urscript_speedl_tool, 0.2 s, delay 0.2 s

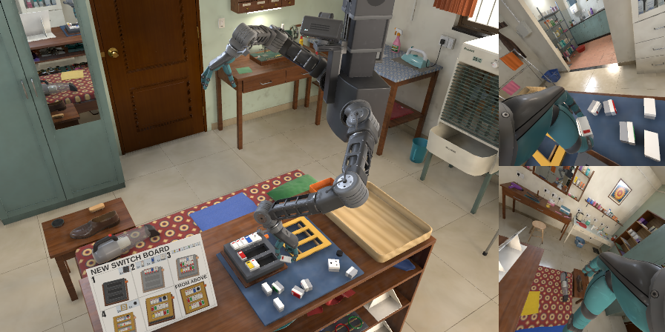R -119 692 1540, 0 100 0, -99 0 -12, 96, tips 15 -12 123, 21 106 124, 4 106 125, -13 107 122. L 155 1257 1127, -4 100 -8, -97 -2 25, 25, tips 16 -19 124, 16 -73 125, 6 -44 63, -10 -43 55. Base. Camera 1380, 0 58 82, 100 0 0

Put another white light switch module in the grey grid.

speedl(in_tool([0.000, 0.000, 0.000, 0.00, 0.00, 0.00]), a=5) # right
rq_move(0) # right
set_thumb([0.000, 0.000, 0.000]) # right
set_index([0.000, 0.000, 0.000]) # right
set_middle([0.000, 0.000, 0.000]) # right
set_ring([0.000, 0.000, 0.000]) # right
speedl(in_tool([0.038, 0.138, 0.006, -0.41, 0.83, 0.99]), a=5) # left
rq_move(229) # left
set_thumb([0.000, 0.000, 0.000]) # left
set_index([0.000, 0.000, 0.000]) # left
set_middle([0.000, 0.000, 0.000]) # left
set_ring([0.000, 0.000, 0.000]) # left
set_base([0.000, 0.000, 0.00])
